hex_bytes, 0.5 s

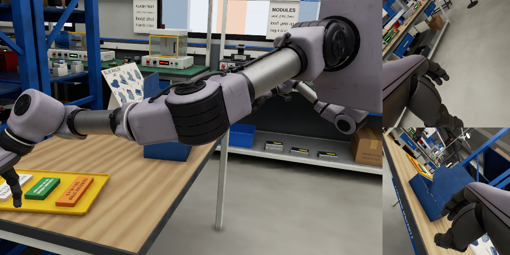R 257 356 1384, -53 85 2, -78 -47 -42, 34, tips 15 22 125, 23 71 126, 5 71 125, -13 71 122, -33 72 109. L -394 368 577, 0 100 0, 91 0 42, 76, tips 15 -1 124, 25 -92 126, 5 -93 125, -15 -93 122, -37 -90 109. Base. Camera 498, 1 30 95, 100 -4 0

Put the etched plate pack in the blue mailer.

800800800800800800A4D80080080080080080080080080080080080080080080080080080080080080034D80080080080080080080080080080080080080080080059CE0E452
